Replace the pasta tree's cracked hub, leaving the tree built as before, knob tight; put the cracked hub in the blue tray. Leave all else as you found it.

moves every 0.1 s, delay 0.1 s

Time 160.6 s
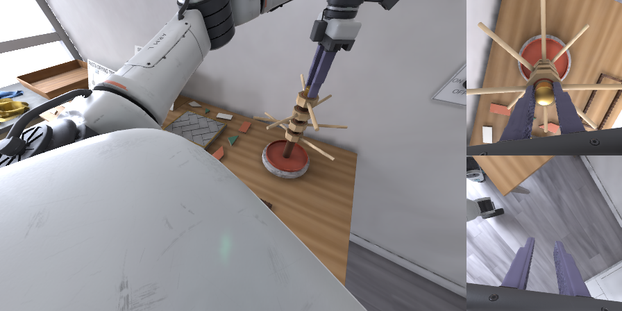C548 R615552246500600500596500527032e605507175 L557560367500600500501500400029e488513344 E553549

hold
L499500500500513500500
L499500500500527501500
L499500500500532501500
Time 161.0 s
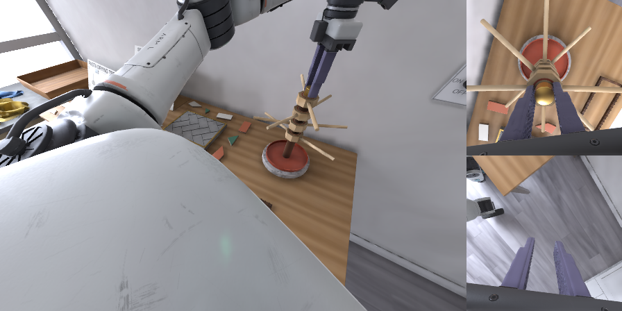C548 R615552246500600500596500527032e605507175 L557560367500600500496500400029e488513344 E553549

L499500500500530500523
L499500500499519500500
hold
hold
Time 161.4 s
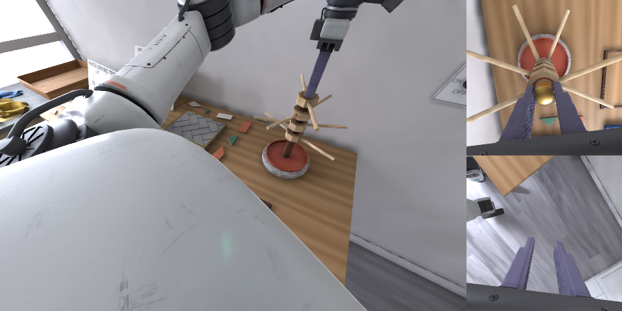C548 R615552246500600500596500527032e605507175 L557560367500600500458500409039e488514344 E553549

hold
hold
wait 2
L499500500501500500460
L499500500501500500460
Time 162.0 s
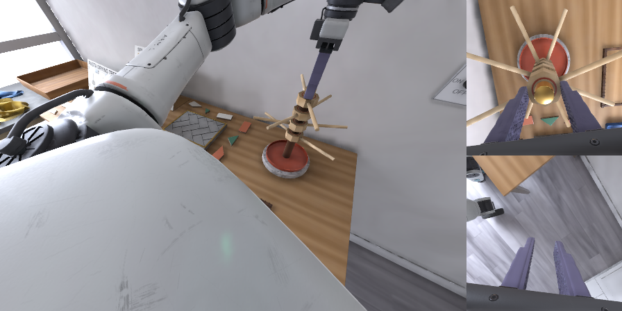C548 R615552246500600500596500527032e605507175 L557560367500600500456499410052e489514344 E553549

L500500501500500500460
L500500501500500500460
hold
hold
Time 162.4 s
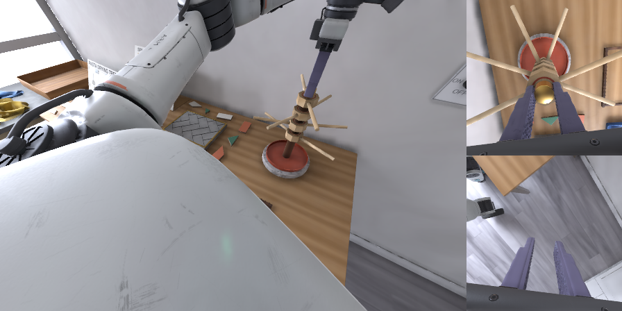C548 R615552246500600500596500527032e605507175 L557560367500600501456500410029e488514344 E553549

L500500500500501500500
L500500500500506500500
L500500500500511500500
L500500500500515500500
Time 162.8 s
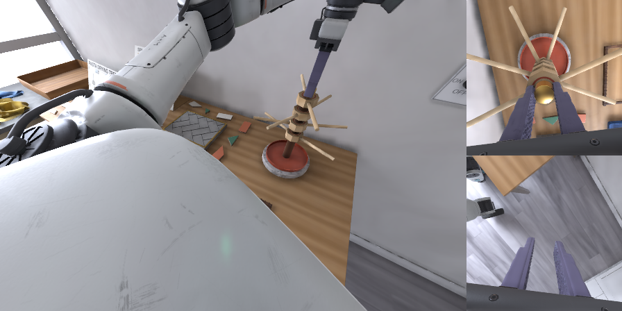C548 R615552246500600500596500527032e605507175 L557560367500600500452500412029e488514344 E553549

L500500500500515500500
L500500500500510500500
hold
hold
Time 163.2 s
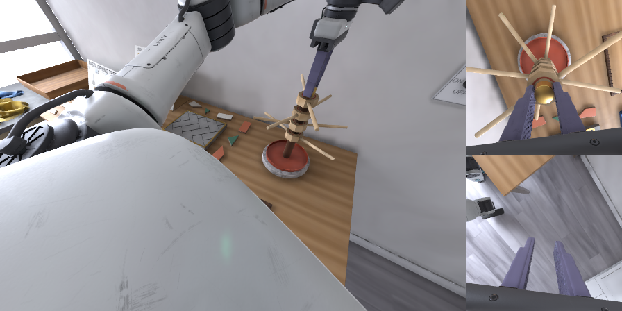C548 R615552246500600500596500527032e605507175 L557560367500600500440500420029e488514344 E553549

L500500500500501500523
hold
hold
hold
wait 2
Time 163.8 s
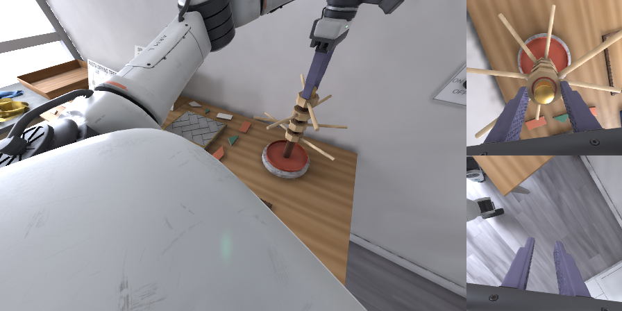C548 R615552246500600500596500527032e605507175 L557560367500600500439500421052e488514344 E553549

L500498500
L500486500
L496474499500501500515
L481472499e484483500
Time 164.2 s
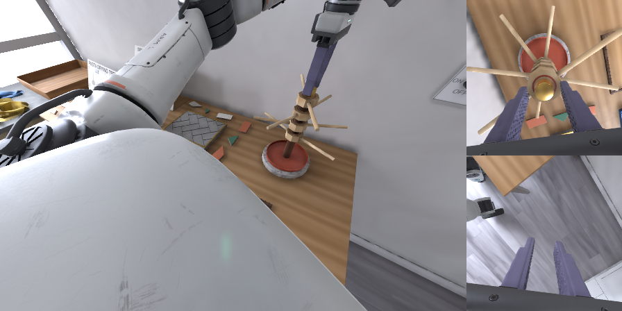C548 R615552246500600500596500527032e605507175 L556556367500600500439500421052e489513344 E553549

L463477500500500500532e462479506
L446485501e444484510
L438494500499500500537e438496511
L436500500e436502507
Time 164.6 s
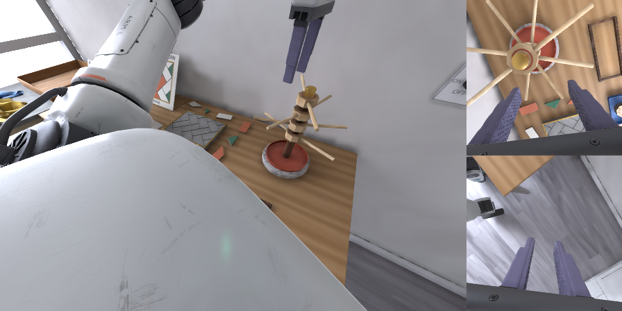C548 R615552246500600500596500527032e605507175 L538548367500600501438501421086e474505346 E553549

L439503500e441505502
L451504499
L466504499
L483502500
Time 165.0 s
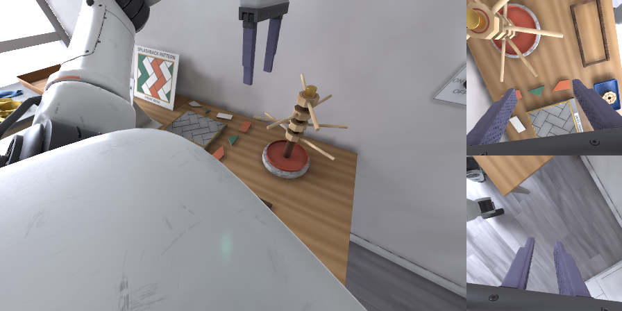C548 R615552246500600500596500527032e605507175 L515549366501600500438501421090e449508347 E553549

L494501500
hold
hold
hold
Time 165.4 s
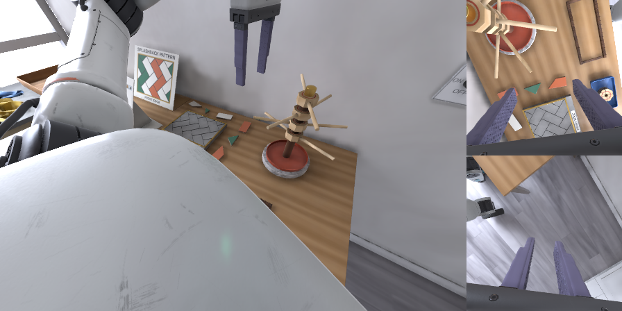C548 R615552246500600500596500527032e605507175 L512549366500600500438500421090e444509347 E553549

hold
hold
hold
hold
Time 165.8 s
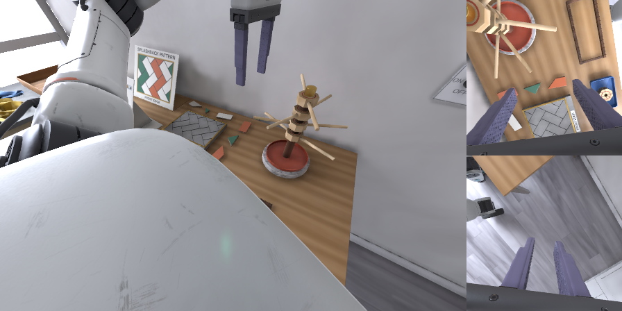C548 R615552246500600500596500527032e605507175 L512549366500600500438500421090e445509347 E553549

hold
hold
hold
hold
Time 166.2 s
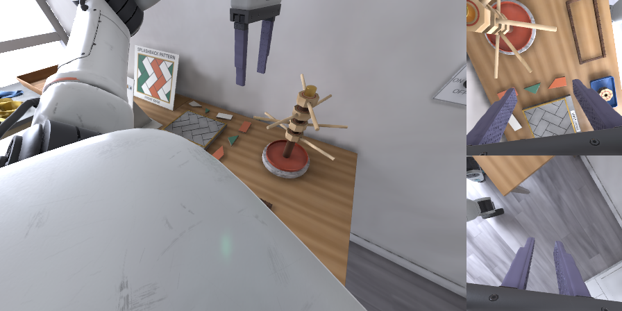C548 R615552246500600500596500527032e605507175 L512549366500600500438500421090e445509347 E553549

done
